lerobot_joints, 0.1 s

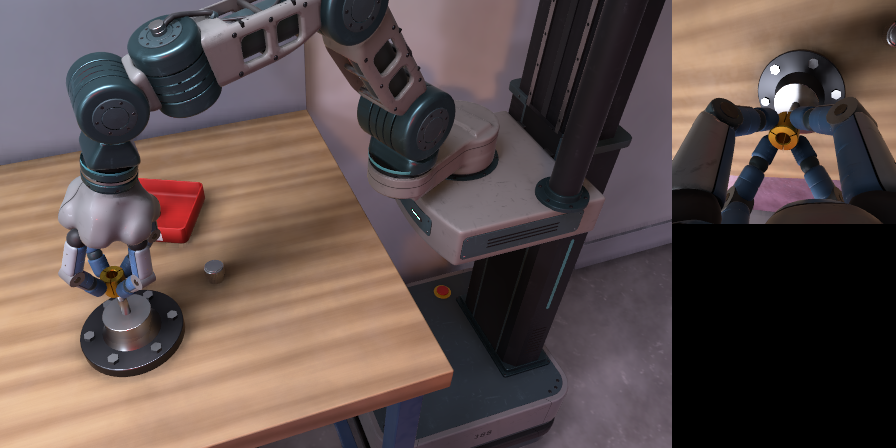R joints -28 5 25 80 16 64 -117, 663 212 123, 21 -4 -98, -55 82 -15, 23, tips 0 -20 157, 22 0 157, 0 22 157, -21 0 157. Torso joints 529. Base. Camera 561 799 704, -23 -69 -68, -95 32 0
{"j1.pos": -27.8, "j2.pos": 5.3, "j3.pos": 24.6, "j4.pos": 79.7, "j5.pos": 15.6, "j6.pos": 64.3, "j7.pos": -116.8, "grip.pos": 15, "thumb_x.pos": 0.0, "thumb_y.pos": -20.3, "thumb_z.pos": 156.8, "index_x.pos": 21.7, "index_y.pos": 0.0, "index_z.pos": 156.7, "middle_x.pos": 0.0, "middle_y.pos": 22.1, "middle_z.pos": 157.3, "ring_x.pos": -20.9, "ring_y.pos": 0.0, "ring_z.pos": 157.1, "t1.pos": 528.9, "forward.pos": 0.0, "left.pos": 0.0, "turn_left.pos": 0.0}

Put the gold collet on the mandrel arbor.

{"j1.pos": -27.8, "j2.pos": 5.4, "j3.pos": 24.5, "j4.pos": 79.9, "j5.pos": 15.5, "j6.pos": 64.2, "j7.pos": -116.8, "grip.pos": 6, "thumb_x.pos": 0.0, "thumb_y.pos": -10.2, "thumb_z.pos": 152.0, "index_x.pos": 5.4, "index_y.pos": 0.0, "index_z.pos": 148.8, "middle_x.pos": 0.0, "middle_y.pos": 3.3, "middle_z.pos": 148.4, "ring_x.pos": -3.6, "ring_y.pos": 0.0, "ring_z.pos": 148.6, "t1.pos": 528.9, "forward.pos": 0.2, "left.pos": 0.0, "turn_left.pos": 0.0}
